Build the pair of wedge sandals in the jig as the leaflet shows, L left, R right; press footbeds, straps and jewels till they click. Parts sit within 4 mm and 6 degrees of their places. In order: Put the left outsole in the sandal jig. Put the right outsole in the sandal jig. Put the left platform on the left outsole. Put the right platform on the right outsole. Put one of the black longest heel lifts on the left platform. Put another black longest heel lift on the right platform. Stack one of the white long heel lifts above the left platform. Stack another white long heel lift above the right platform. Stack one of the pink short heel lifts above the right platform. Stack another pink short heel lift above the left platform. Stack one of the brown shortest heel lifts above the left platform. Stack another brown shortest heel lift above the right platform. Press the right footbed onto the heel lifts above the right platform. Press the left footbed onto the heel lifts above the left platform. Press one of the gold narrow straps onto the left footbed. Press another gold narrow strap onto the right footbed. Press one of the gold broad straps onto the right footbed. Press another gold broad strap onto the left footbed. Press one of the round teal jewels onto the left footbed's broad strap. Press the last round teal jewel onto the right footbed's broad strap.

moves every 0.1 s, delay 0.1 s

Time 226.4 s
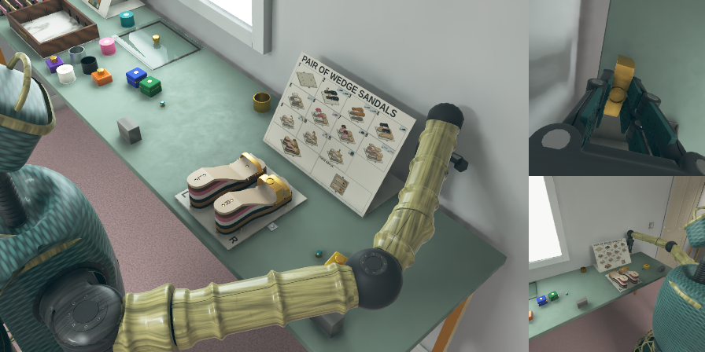C545 R606763509501600501420501440021e549717402

R496441500e495473504
R495439499501500499500e495471504
R493439499e494470505
R489440498e490461500
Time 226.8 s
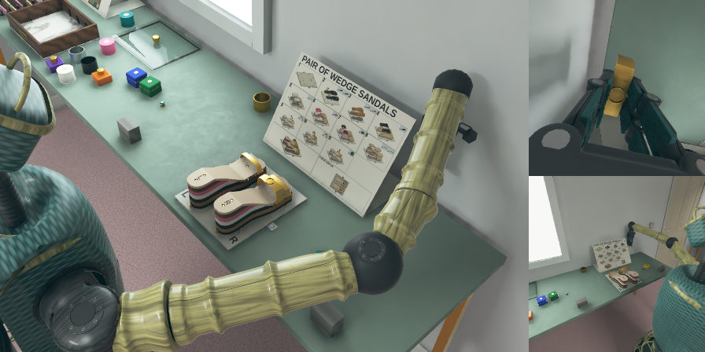C545 R605740508502600503420503441021e547708403

R484442497501500499500e489453495
R472449493501499499500e490455483
R461461491e492465476
R451480495501499500500e497481474
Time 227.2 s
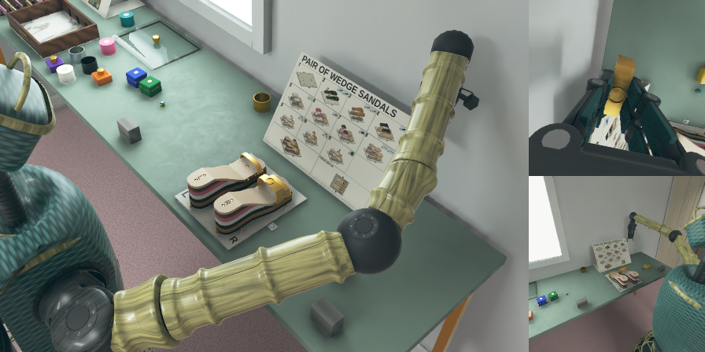C545 R595713506504600504420506440021e542686397

R443494502e499492478
R440501508501499500500e500496487
R438501513e499496495
R438500515501499501500e498495501
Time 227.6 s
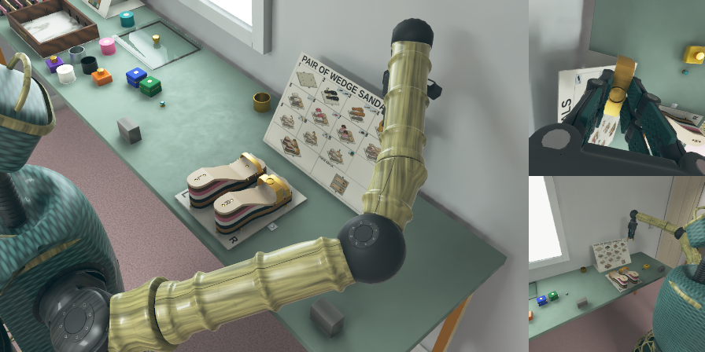C545 R570710508505600506421508439021e541683391

R440500516501499501500e497495505
R441501516501499500500e497494509
R440502517501499500500e496493512
R439503518501498500500e495493516
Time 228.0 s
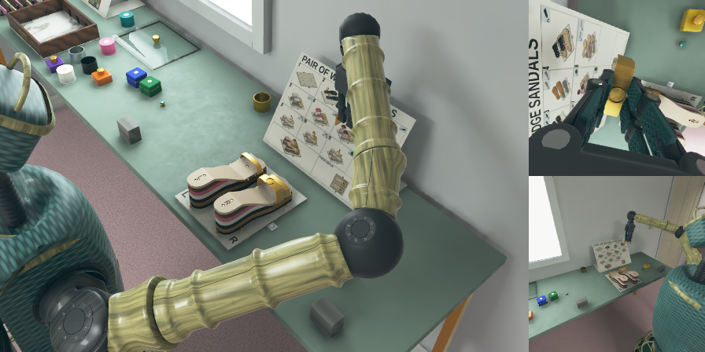C545 R544710515506600507422509438021e540679394

R440504518e495495518
R441507517501499500500e494494520
R442512517501499500500e494494521
R444517517501499500500e494497522
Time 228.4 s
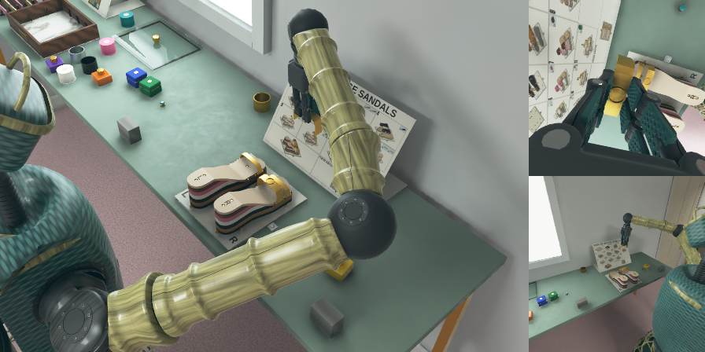C545 R522712522506599508423510437021e538677400

R449521515501499500500e495499522
R456524513e496502520
R463525511501500500500e497504518
R468529509502500500500e498507518
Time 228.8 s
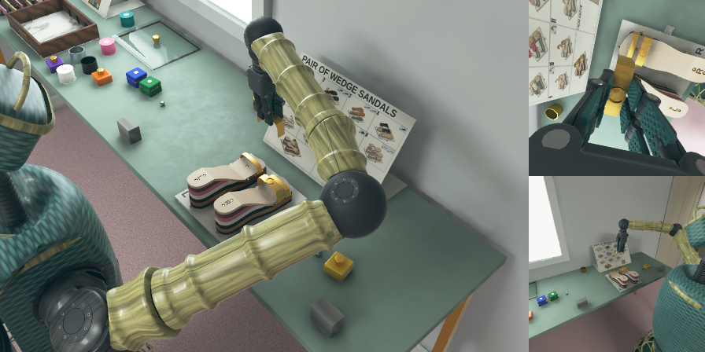C545 R500721528507599510424512436021e535676410

R472533509e500509516
R477536507501500500500e501511515
R481538506501500499500e501513514
R485540504e502515512
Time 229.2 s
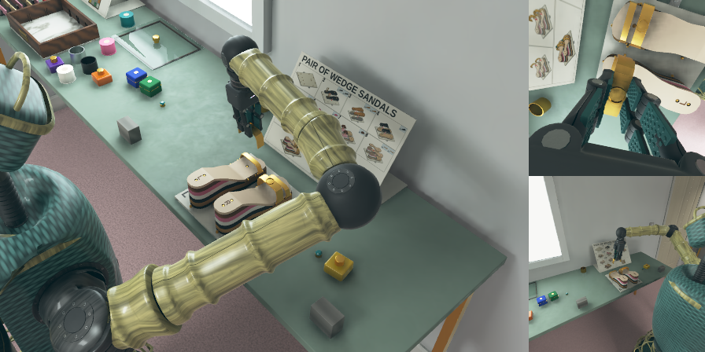C545 R487735532508599511424513437021e535679417

R489541503501500500500e503516510
R493538502502500500500e504516507
R496535501e504515505
R498526501501500499500e503512504
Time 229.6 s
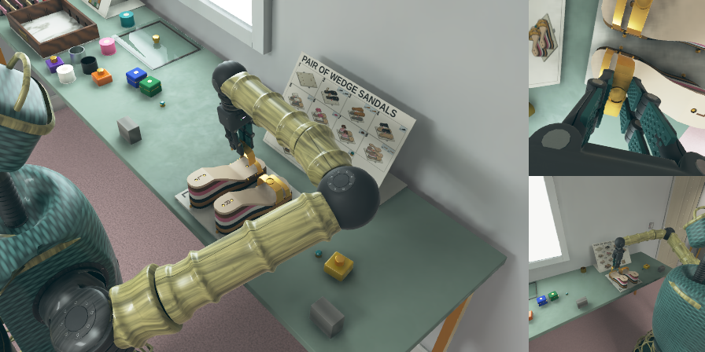C545 R482753534509599513424515437021e536686422

R499517500501500499500
R499508500
hold
hold
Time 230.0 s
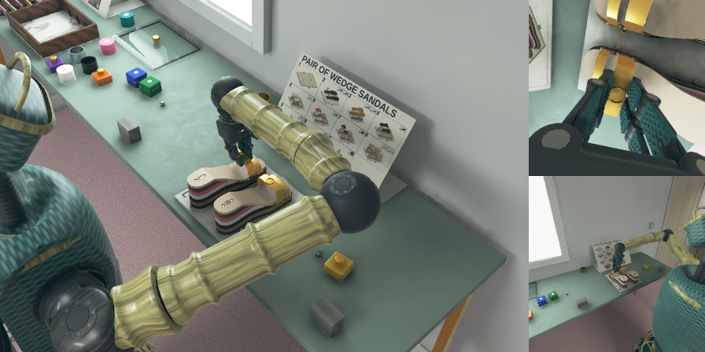C545 R481761534509599514424516437021e537689423

R501501500
R502503501
R501504501
R500504501
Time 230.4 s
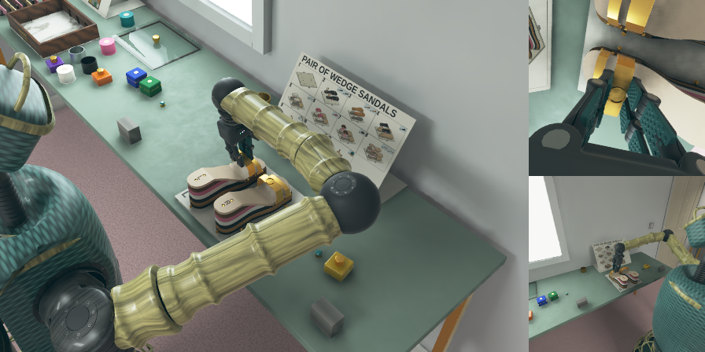C545 R482762534509599514424516437021e537690423

R499503501501500500500
R498502502500500500500
R497502503498500499500
R497503503496500497500
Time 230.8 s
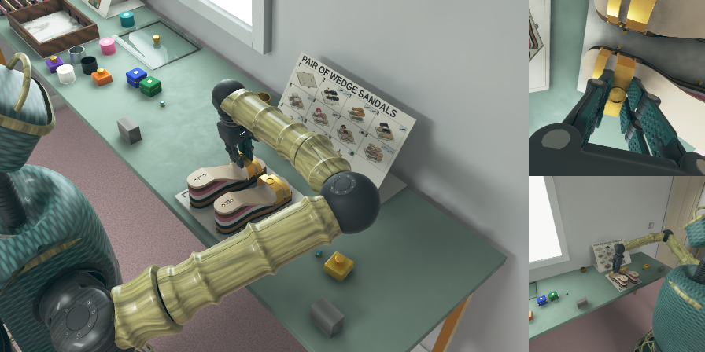C545 R482763535510599514424516437021e537690423

R497503500
R497502498499500500500
R500501499497500505500e503508500
R503502502494500508500
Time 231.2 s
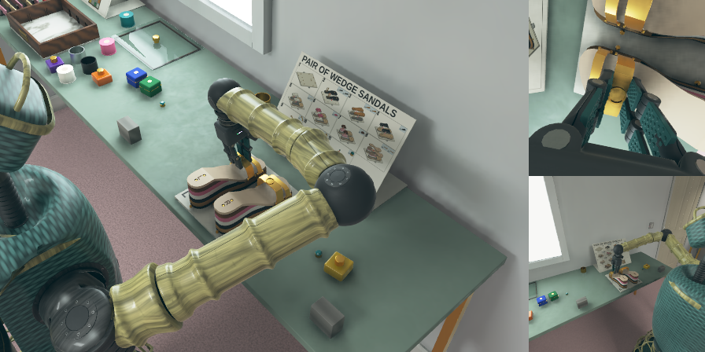C545 R481764535510599509424513436021e536690427

R503502503495500506500
hold
R499500500
hold
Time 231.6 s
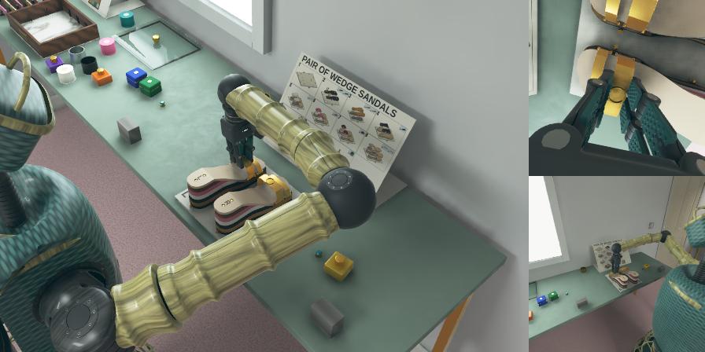C545 R482765536504600505424506436021e536692427

hold
hold
R501502501498500502500
R503504503496500505500
R503506502
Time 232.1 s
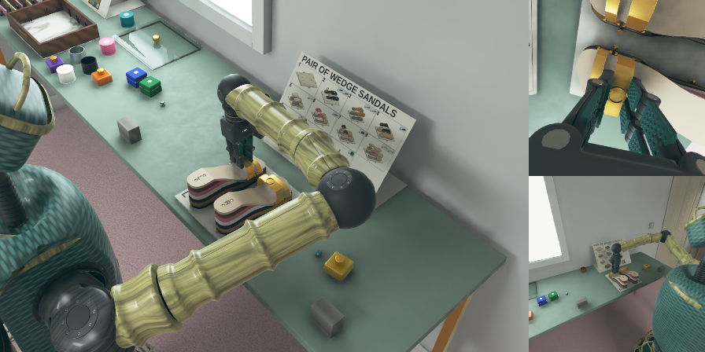C545 R482765536503600503424505436021e536692428

R501507501499500501500e502509502
R500510500
R501511501
hold
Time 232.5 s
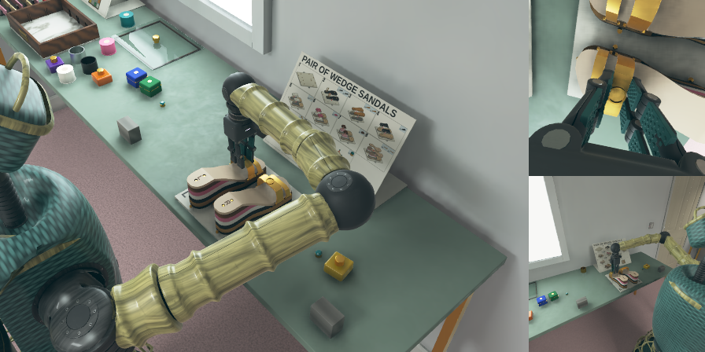C545 R482765536500600501424500436021e537695429

hold
R501505501
R501500500500500500514
R501499500
